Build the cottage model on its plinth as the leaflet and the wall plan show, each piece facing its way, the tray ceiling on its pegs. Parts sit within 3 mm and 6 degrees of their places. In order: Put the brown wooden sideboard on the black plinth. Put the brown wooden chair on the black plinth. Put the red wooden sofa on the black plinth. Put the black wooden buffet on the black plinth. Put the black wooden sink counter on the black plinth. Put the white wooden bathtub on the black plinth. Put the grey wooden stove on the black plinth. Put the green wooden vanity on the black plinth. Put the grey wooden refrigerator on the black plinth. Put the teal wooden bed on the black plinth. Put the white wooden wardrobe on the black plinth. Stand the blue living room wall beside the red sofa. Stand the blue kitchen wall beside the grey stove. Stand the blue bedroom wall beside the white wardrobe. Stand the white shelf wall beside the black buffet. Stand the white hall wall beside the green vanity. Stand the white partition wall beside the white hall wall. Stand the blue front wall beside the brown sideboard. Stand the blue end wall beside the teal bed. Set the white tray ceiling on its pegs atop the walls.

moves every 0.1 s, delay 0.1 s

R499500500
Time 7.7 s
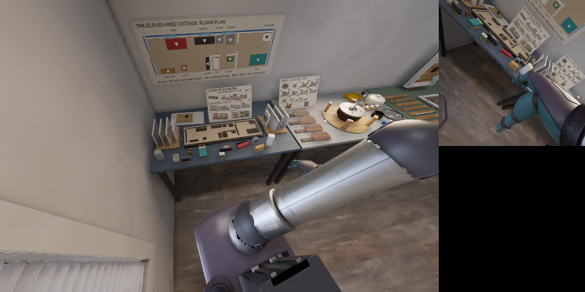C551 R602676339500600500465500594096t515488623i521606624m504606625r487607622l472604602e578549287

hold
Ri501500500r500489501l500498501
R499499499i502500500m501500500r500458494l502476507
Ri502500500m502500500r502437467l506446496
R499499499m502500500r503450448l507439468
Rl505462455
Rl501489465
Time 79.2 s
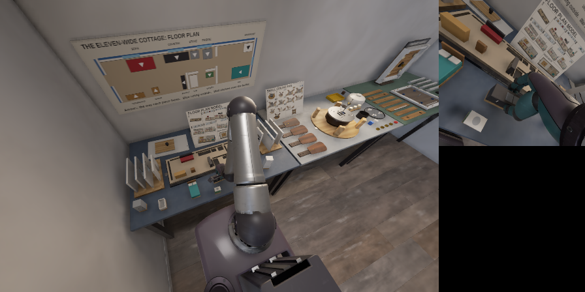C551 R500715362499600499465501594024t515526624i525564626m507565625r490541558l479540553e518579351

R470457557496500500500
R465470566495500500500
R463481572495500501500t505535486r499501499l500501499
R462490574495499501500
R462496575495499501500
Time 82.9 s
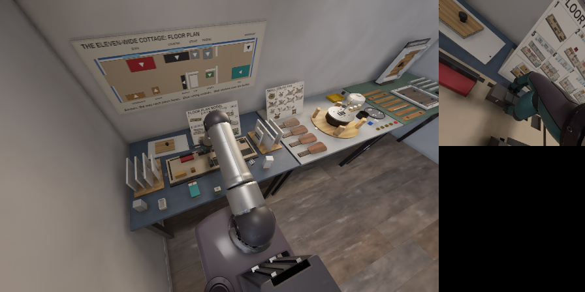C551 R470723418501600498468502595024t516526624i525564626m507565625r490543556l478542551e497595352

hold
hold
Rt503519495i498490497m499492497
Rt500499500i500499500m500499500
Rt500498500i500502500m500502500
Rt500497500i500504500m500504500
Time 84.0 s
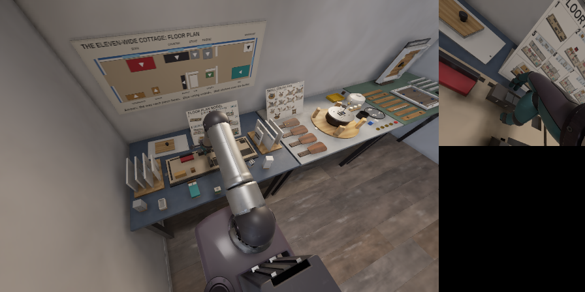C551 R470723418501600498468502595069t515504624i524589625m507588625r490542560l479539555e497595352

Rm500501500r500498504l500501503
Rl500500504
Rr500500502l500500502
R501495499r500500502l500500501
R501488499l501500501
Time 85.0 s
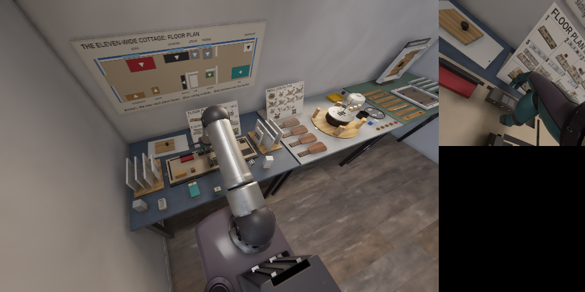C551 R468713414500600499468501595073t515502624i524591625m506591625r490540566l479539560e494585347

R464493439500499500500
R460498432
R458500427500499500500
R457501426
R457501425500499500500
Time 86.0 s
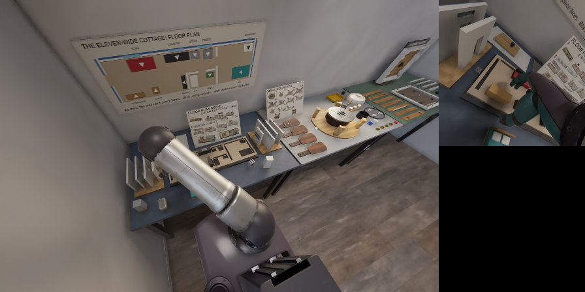C551 R435713360500600500466500594073t515502624i524591625m506591625r490540566l479539560e454578308

R458502426500499500500
R457502426
R458502427501499500500
R461505433
R467511443
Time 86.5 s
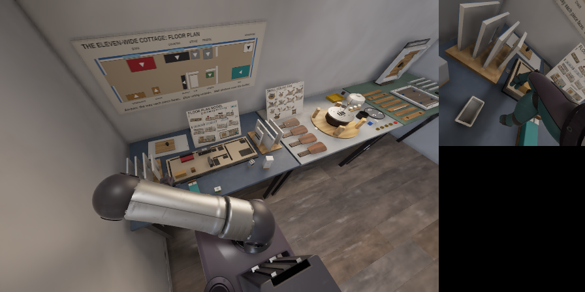C551 R419714335500600500465500594073t515502624i524591625m506591625r490540566l479539560e444581279

R476515458500499500500
R485517474
R493514487
hold
hold
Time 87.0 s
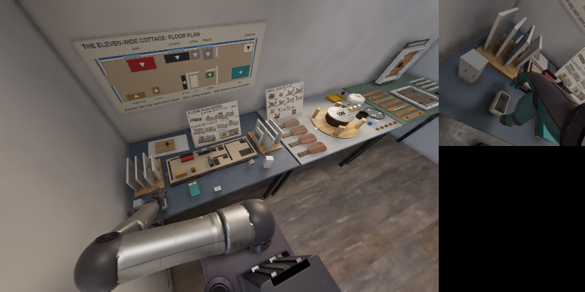C551 R411720321500600500464500593073t515502624i524591625m506591625r490540566l479539560e442595250

hold
hold
R502500500
hold
hold
hold
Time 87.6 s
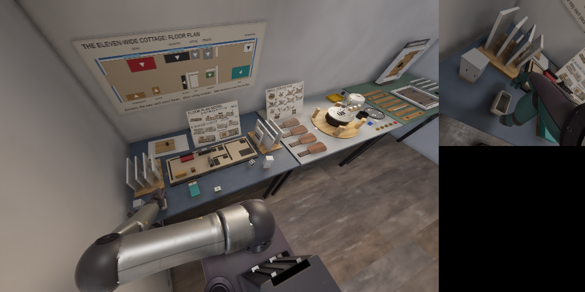C551 R411720321500600500464500593073t515502624i524591625m506591625r490540566l479539560e442596250

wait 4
R503507501
R503515501
R503523501500501501500
R503527500e493521513
R502526500e494520510
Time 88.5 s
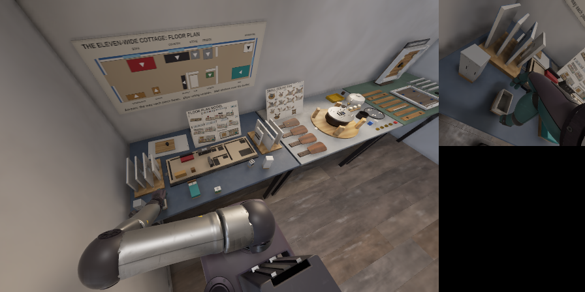C551 R411724322500600500465500593073t515502624i524591625m506591625r490540566l479539560e441598253

R502521500e496517506
R502513500e497513504
Re499507500
R502502500e500502498
Re500503498
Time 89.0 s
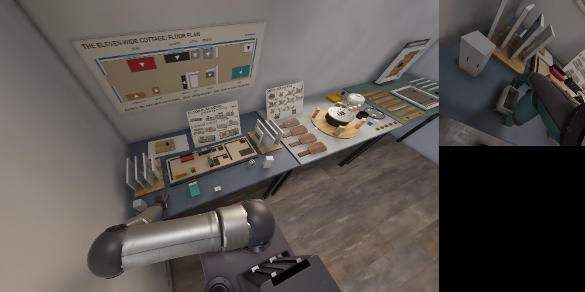C551 R412732322500600500465500594073t515502624i524591625m506591625r490540566l479539560e439603256

Re500502499
hold
hold
Rt500506500i500494500m500495500
hold
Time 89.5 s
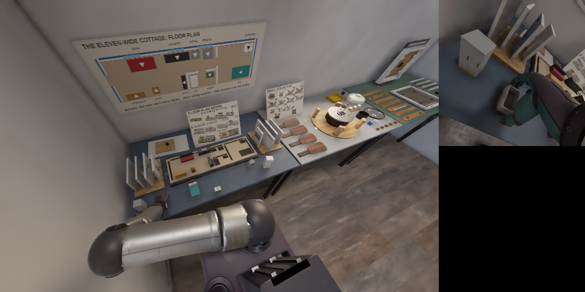C551 R412732322500600500465500594073t515503624i524590625m506591625r490540566l479539560e439603256

Ri500494500m500495500
Rt500505500i500495500m500495500
Rt500505500i500495500m500495500
Rt500505500i500495500m500495500
Rt501500500i500499500m499500500
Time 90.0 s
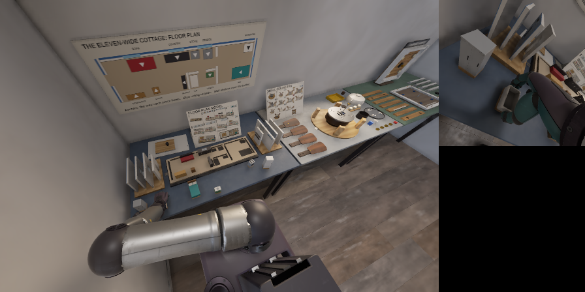C551 R412732322500600500465500594058t515509624i524582625m506582625r490540566l479539560e439603256

Rt501514499i500494500m500495499r500501498l500500499
Rt502528496i499488499m500488498r500500497l500500497
Rt502538492i499482498m500483496r500500497
R501498500t502535492i498481497r500500497l501500497
R501492500t503537490i498480496m499481495r500500497
R503483501r500500497l501501498
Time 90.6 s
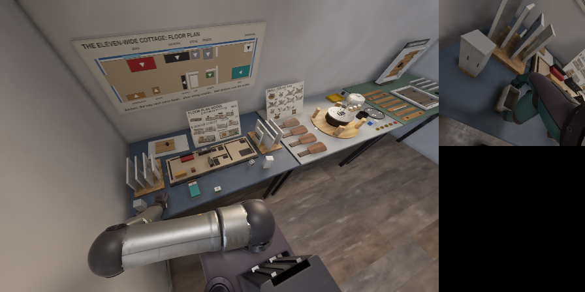C551 R412731321500600500465500594054t515513624i524581625m506582625r490540562l479539556e439603256

R509469507r500500497l500500498
R518458515499500500500
R533457529t503536491i499480497r500501497l500500498
R546462541498500501500
R556471550497500502500
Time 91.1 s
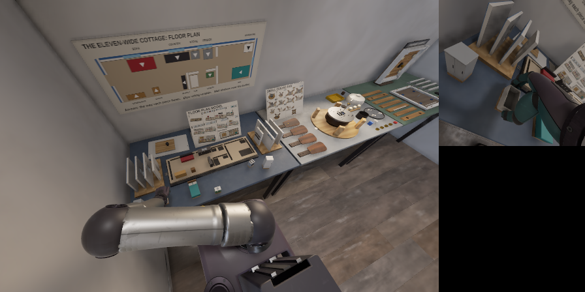C551 R420718329500600499465500594054t515512624i524581625m506581625r490541558l479540553e442585272

R560478555497499503500r500501499l500501499
R562482556497499503500
R563484556497499503500
R564485556r499501499l500501499
R565485557497499502500
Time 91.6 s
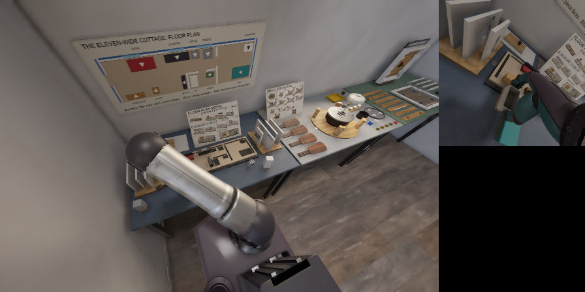C551 R441711348497600496465503594054t515512624i524581625m506581625r490541557l478541552e455574304

R565486558497500502500
R565485558497500502500
R565486558498500502500
R566486558498500502500
R566489559498500502500
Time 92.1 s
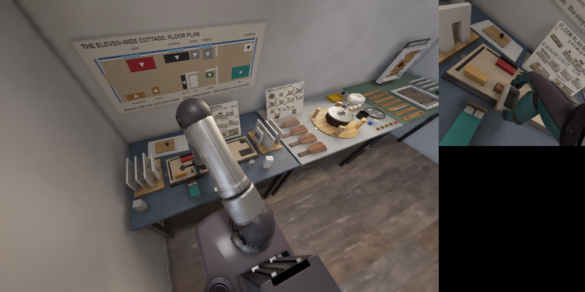C551 R468706373494600492464505593054t515512624i524581625m506581625r490542556l478542551e488567335

R566495558498500502500
R563506555498499502500
R557518549498500502500
R544531538498500502500
R531538527
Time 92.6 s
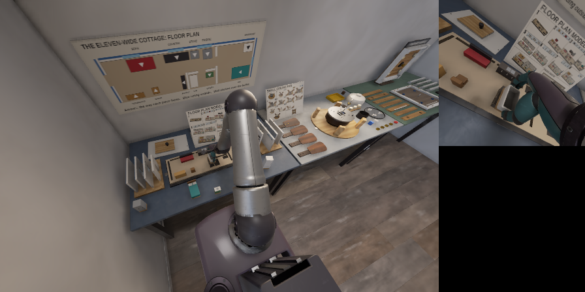C551 R489708392492599489463507593054t515512624i524581625m506581625r490542556l478542551e516570346

R518536515
R509528506
R504517502
hold
hold
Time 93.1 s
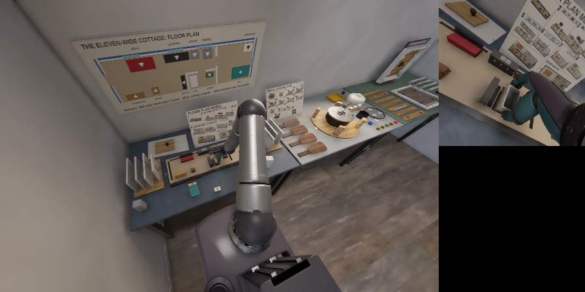C551 R495719397491599488464508593054t515512624i524581625m506581625r490542556l478542551e528583352

R500500499
hold
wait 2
R500499499
R499499499
hold
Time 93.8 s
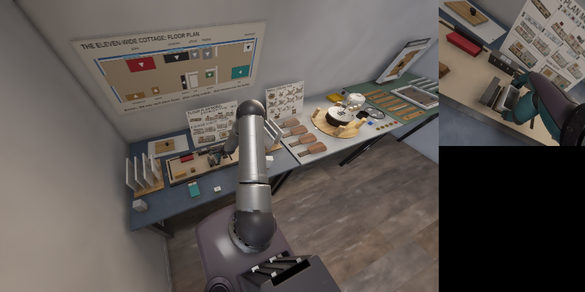C551 R495720397491599488464508593054t515512624i524581625m506581625r490542556l478542551e527584353

hold
R500499499
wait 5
R500503498
R500507498
R500510498500501500500
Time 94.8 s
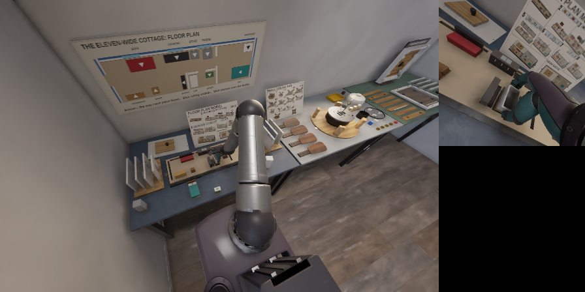C551 R495720397491599488464508593054t515512624i524581625m506581625r490542556l478542551e527584353

R500510499
R500509499
R500507499
R501505501
R502503502e497503501
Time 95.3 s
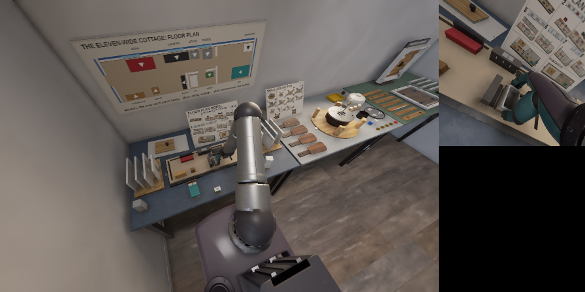C551 R494724397491599488464508593054t515512624i524581625m506581625r490542556l478542551e525588354

R501503501502500499500e486503501
R499504499504500497500e470503500
R497507495508501494500e448504497
R496508494511501492500e435507494
R497507495510501493500e445508494
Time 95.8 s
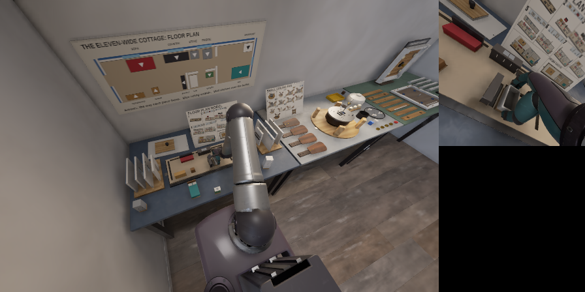C551 R494727397496600495465504594054t515512624i524581625m506581625r490542556l478542551e513589354

R499505497e466507496
R500503498e484505498
hold
hold
hold
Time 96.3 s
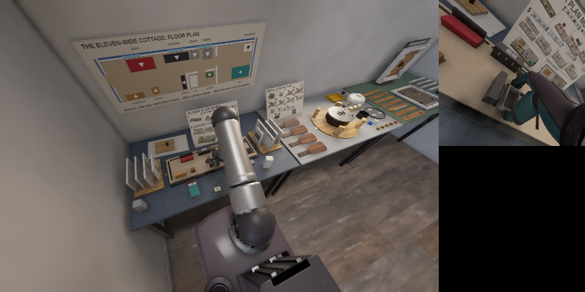C551 R494728396500600500466500594054t515512624i524581625m506581625r490542556l478542551e504591353

Rt502528495i498485498m500486497r500501500
Rt501510499i499495499m500495499
Rt500499500i500501500m500501500r500499500
Rt500497500i501503500m500503500r500499500
Rt500496500i501505500m500505500
Rt500490499i500510500m500510500r500500503l501498502
Rt500493500i500507500m500507500r500499504l501497503
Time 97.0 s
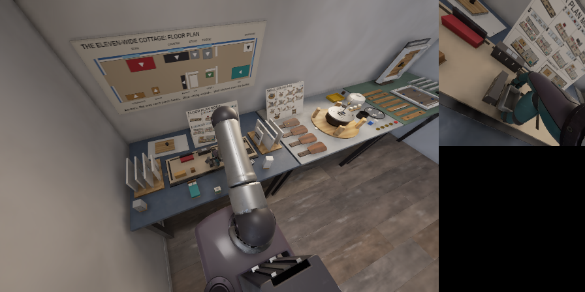C551 R494728396500600500466500594063t515508624i524586625m506586625r490542556l478542551e504591353

Rt500497500i500502500m500502500r500499507l500498505
Rm500498500
Rt501502500r500500504l501500503
R501497499r500500502l501500502
R501487499r500500502
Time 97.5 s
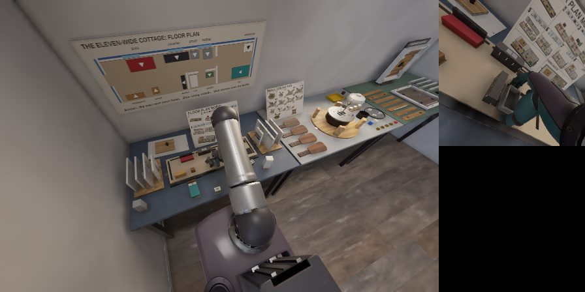C551 R494728396500600500466500594071t515504624i524590625m506590625r490541564l479539557e504590353

R501476499l500500502
R500462500
R500452500
R500444499
R501440499
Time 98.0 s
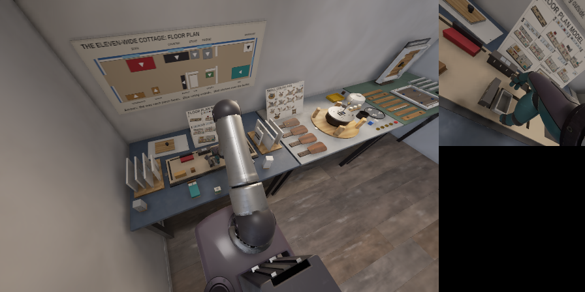C551 R494716396500600500466499594071t515504624i524590625m506589625r490540566l479539559e506582350

R501439499
R501440499
R501444499
R501450499
R501461499
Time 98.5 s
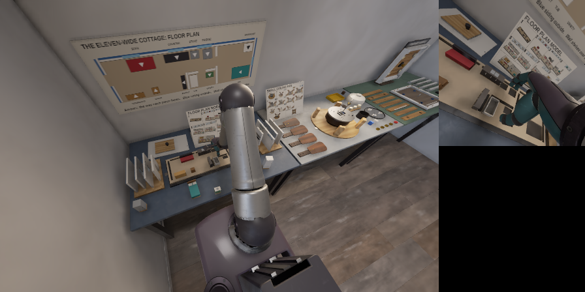C551 R494693396500600500466499594071t515504624i524590625m506589625r490540566l479539559e512562339

R501471499
R501483499
hold
hold
hold
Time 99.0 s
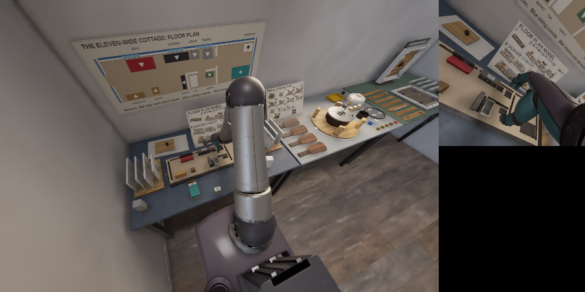C551 R494684396500600500466500594071t515504624i524590625m506589625r490540566l479539559e516554333

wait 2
R503501499500499499500
R508504499499499499500
R514508499498498498500
R520512498497498497500e520508510
R526516497496497496500e527511512
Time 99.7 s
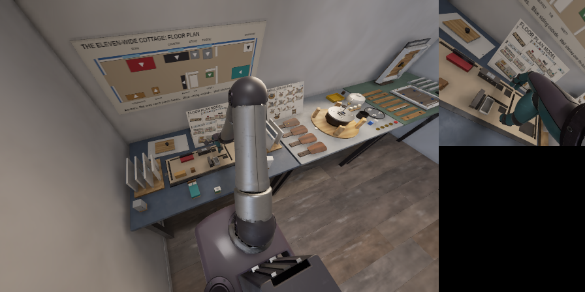C551 R497686396501600499464501593071t515504624i524590625m506589625r490540566l479539559e518554334

R531519496495497495500e534513513
R536521496494496496500e542516512
R539522495494495496500e549519511
R542522495494494497500
R544521494494494498500
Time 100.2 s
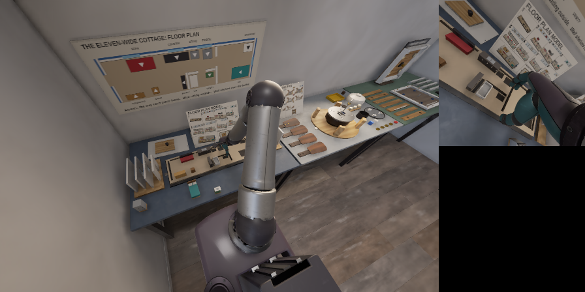C551 R509694395508599492460511591071t515504624i524590625m506589625r490540566l479539559e531559338

R545519494495493499500
R545516493496493501500
R546513494497493502500e571526487
R546509495499493503500e571527480
R545506496500493504500e568527475
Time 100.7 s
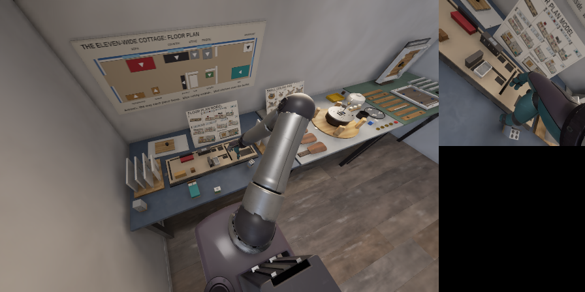C551 R527701392509599486452517586071t515504624i524590625m506589625r490540566l479539559e556568337

R544502497502493505500e565527469
R543499498504494505500e560526466
R542495499505494505500e555525463
R540493499506495505500e549523462
R538492500507496504500
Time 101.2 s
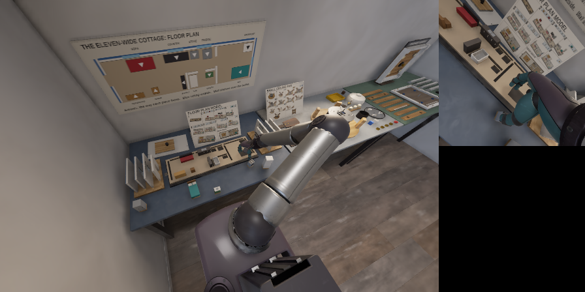C551 R545701392504600491443509582071t515504624i524590625m506589625r490540566l479539559e584580323

R534492499507497503500
R529492499506498502500
R523493499505498502500
R516495499
R509497499502499501500
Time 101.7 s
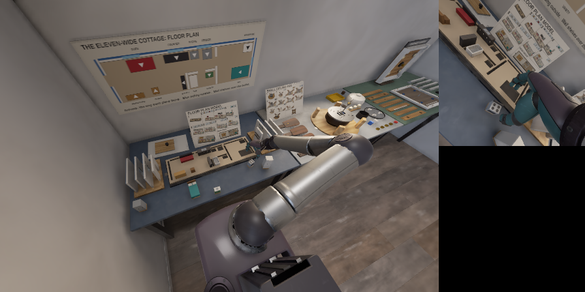C551 R556699392500600498440501580071t515504624i524590625m506589625r490540566l479539559e594586313

hold
R501499499501500500500
hold
hold
hold
hold
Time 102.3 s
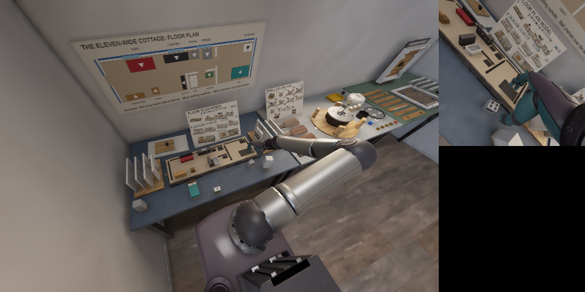C551 R557698392500600500440500580071t515504624i524590625m506589625r490540566l479539559e596588310

hold
R499499498
hold
hold
R499499499
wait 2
R499515499t500513500i500488500m500488500
R498530499
R498540499t500511500i500489500m500489500
R499539499t500508499i499497499m500497499r500500499
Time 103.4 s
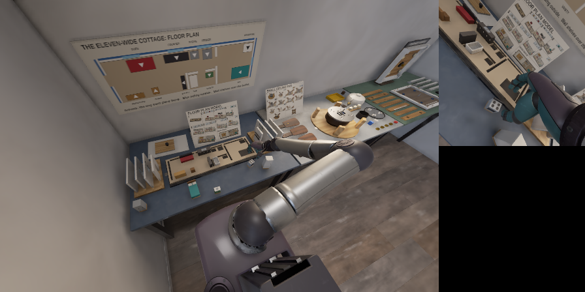C551 R557705392500600500440500580047t515516624i524578625m506578625r490540566l479539559e597593312

R499527499t500502500i500498500m500498500r500499500
R500515498t500507499i499495499m500495499r500500499
Rt501518497i499488499m500489498r500500497l501501498
Rt500498500i500500501m500501500r500500501l501500500
Ri501504501l500500501
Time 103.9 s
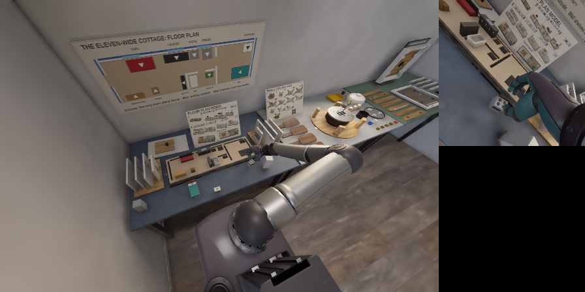C551 R557712392500600500440500580025t516529623i523569624m506569624r490540564l479539558e598599314

Rt499489502r500500502
hold
R499499499i500501500
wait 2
R499505500500501500500
R500512500
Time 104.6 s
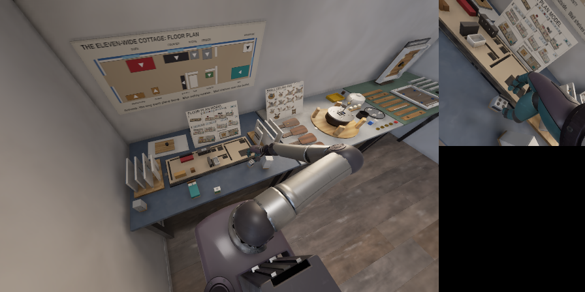C551 R557713392500600500440500580043t515518625i524576625m506576625r490540566l479539560e598599314

R500521500500502500500
R500526500
R499528499
R500528499
R500523498
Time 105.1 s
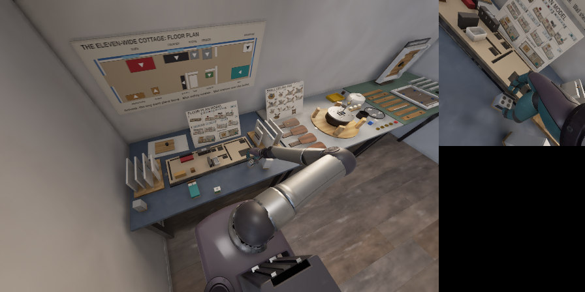C551 R557721393500600500441500581043t515518625i524576625m506576625r490540566l479539560e598605315

R500518498
hold
R499505499
hold
hold
